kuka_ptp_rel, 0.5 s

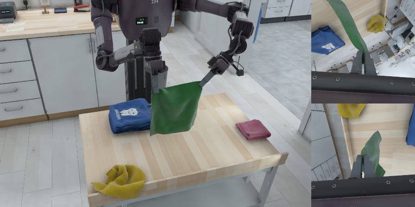R joints 45 6 -35 91 46 -115 -102, 617 -100 1107, 37 0 -93, -93 1 -37, 4. L joints 84 43 -80 75 -59 30 13, 623 99 1107, 13 -75 -65, 85 -25 46, 5. Torso joints 803. Base. Camera 1556 -391 1713, -79 25 -56, 29 96 2

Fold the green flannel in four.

R: PTP_REL {A1 0.06, A2 0.17, A3 -0.40, A4 0.39, A5 0.03, A6 -0.26, A7 0.36}
R: GRIP(0.0)
L: PTP_REL {A1 -0.09, A2 0.48, A3 0.19, A4 0.58, A5 0.03, A6 -0.05, A7 0.08}
L: GRIP(6.6)
SET_base({forward -33.8, left 64.5, turn_left -0.23})
